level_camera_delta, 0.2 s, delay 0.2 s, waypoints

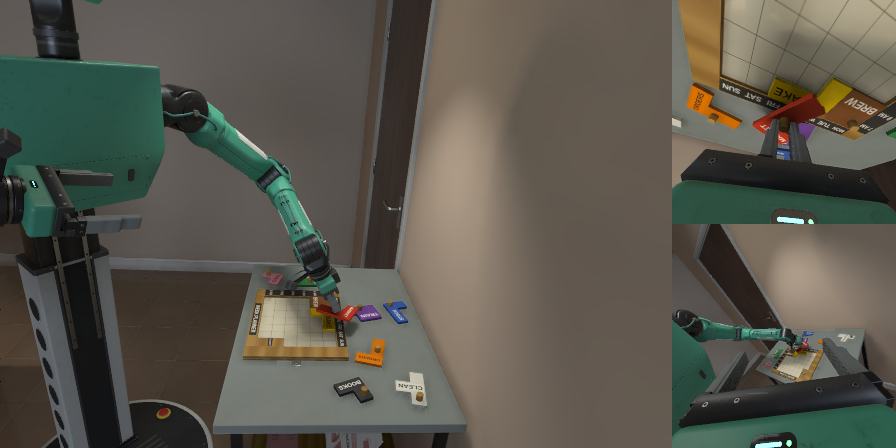R -322 208 588, 67 18 72, 66 30 -69, 110. L 44 651 1027, 40 91 12, -33 1 95, 15. Base. Camera 727, 3 36 93, 100 -7 0

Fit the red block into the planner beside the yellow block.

R500500500500500500500 L484500468500482499485 B500500500
